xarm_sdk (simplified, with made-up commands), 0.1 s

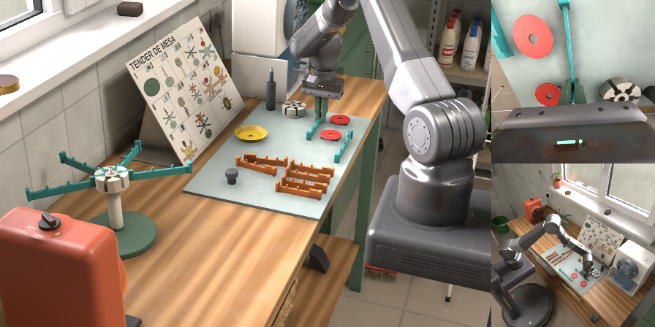R 423 -475 25, 0 0 -100, 100 0 0, 5. Base. Camera 2 1255 859, 31 -82 -49, -94 -35 1
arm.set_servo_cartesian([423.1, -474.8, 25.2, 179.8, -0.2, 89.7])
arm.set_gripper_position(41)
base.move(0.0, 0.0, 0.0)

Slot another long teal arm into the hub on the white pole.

arm.set_servo_cartesian([423.7, -472.3, 42.5, 179.8, -0.2, 89.7])
arm.set_gripper_position(2)
base.move(0.0, -0.1, 0.0)
